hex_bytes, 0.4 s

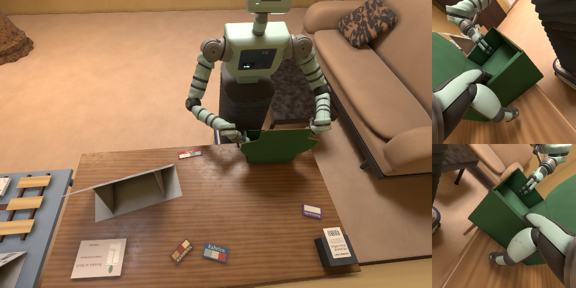R 175 983 617, 2 100 0, 100 -2 -4, 36, tips 13 15 104, 18 63 105, 3 64 105. L 460 967 633, -1 100 0, 99 1 16, 36, tips 13 -15 104, 18 -63 105, 4 -64 105. Base. Camera 1769, 1 84 54, 100 -2 0

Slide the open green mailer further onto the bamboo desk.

7FD80B79F7FE7FF7F5BCF8008008008008008008008008007FF7E98AA800800800C25800800800800800800800800800800800800
